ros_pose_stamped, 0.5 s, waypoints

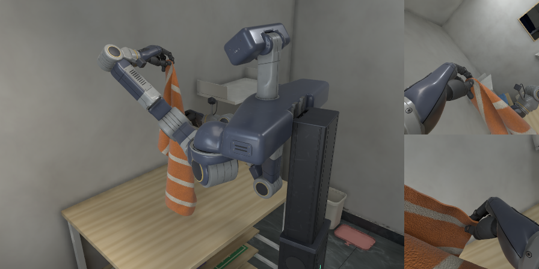R 534 -180 1213, 69 69 -22, 72 -68 12, 0, tips 16 38 125, 21 51 126, 6 50 126, -12 47 122, -28 49 109. L 478 -88 1469, -9 -69 -72, 14 71 -69, 0, tips 20 -68 115, 20 -78 125, 5 -37 119, -13 -58 121, -28 -60 110. Base. Camera -340 880 1735, 52 -76 -39, -83 -56 -3
right_pose: {position: {x: 0.5338, y: -0.1799, z: 1.2133}, orientation: {x: -0.702, y: -0.342, z: -0.590, w: 0.204}}
right_gripper: {position: 0.0000}
right_thumb: {thumb_x: 0.0157, thumb_y: 0.0376, thumb_z: 0.1252}
right_index: {index_x: 0.0215, index_y: 0.0506, index_z: 0.1258}
right_middle: {middle_x: 0.0061, middle_y: 0.0503, middle_z: 0.1260}
right_ring: {ring_x: -0.0121, ring_y: 0.0470, ring_z: 0.1217}
right_little: {little_x: -0.0276, little_y: 0.0491, little_z: 0.1091}
left_pose: {position: {x: 0.4778, y: -0.0879, z: 1.4693}, orientation: {x: -0.080, y: -0.924, z: 0.375, w: 0.015}}
left_gripper: {position: 0.0000}
left_thumb: {thumb_x: 0.0198, thumb_y: -0.0681, thumb_z: 0.1150}
left_index: {index_x: 0.0204, index_y: -0.0779, index_z: 0.1253}
left_middle: {middle_x: 0.0054, middle_y: -0.0366, middle_z: 0.1191}
left_ring: {ring_x: -0.0127, ring_y: -0.0585, ring_z: 0.1212}
left_little: {little_x: -0.0276, little_y: -0.0600, little_z: 0.1095}
base: {forward: 0.0000, left: 0.0000, turn_left: 0.000}

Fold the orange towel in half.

right_pose: {position: {x: 0.5427, y: -0.2154, z: 1.2339}, orientation: {x: -0.686, y: -0.456, z: -0.542, w: 0.164}}
right_gripper: {position: 0.0005}
right_thumb: {thumb_x: 0.0212, thumb_y: 0.0803, thumb_z: 0.0998}
right_index: {index_x: 0.0185, index_y: 0.0255, index_z: 0.1128}
right_middle: {middle_x: 0.0049, middle_y: 0.0371, middle_z: 0.1188}
right_little: {little_x: -0.0270, little_y: 0.0494, little_z: 0.1090}
left_pose: {position: {x: 0.4651, y: -0.0917, z: 1.4706}, orientation: {x: -0.086, y: -0.931, z: 0.353, w: -0.014}}
left_thumb: {thumb_x: 0.0196, thumb_y: -0.0814, thumb_z: 0.1048}
left_index: {index_x: 0.0204, index_y: -0.0607, index_z: 0.1223}
left_middle: {middle_x: 0.0053, middle_y: -0.0367, middle_z: 0.1191}
left_ring: {ring_x: -0.0127, ring_y: -0.0589, ring_z: 0.1212}
left_little: {little_x: -0.0275, little_y: -0.0604, little_z: 0.1095}
